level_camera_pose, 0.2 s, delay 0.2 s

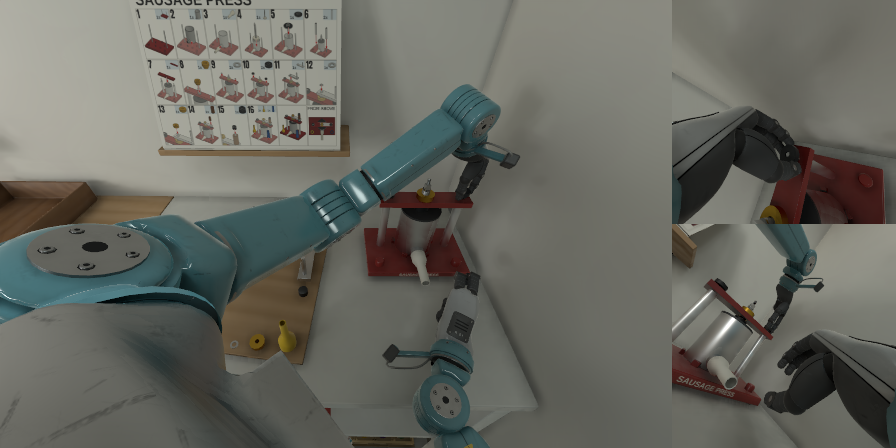R 239 469 312, 34 54 77, 37 -83 42, 40, tips 15 19 124, 21 74 125, 4 74 125. L 289 355 502, -1 100 0, -66 -1 -75, 23, tips 15 -28 125, 25 -66 126, 6 -65 126. Base. Head 47 42. Camera 554, 0 67 74, 100 0 0
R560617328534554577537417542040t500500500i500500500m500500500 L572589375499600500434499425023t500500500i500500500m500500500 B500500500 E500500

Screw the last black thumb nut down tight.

L572589375499600500400499497007t501490496i498508498m500505497
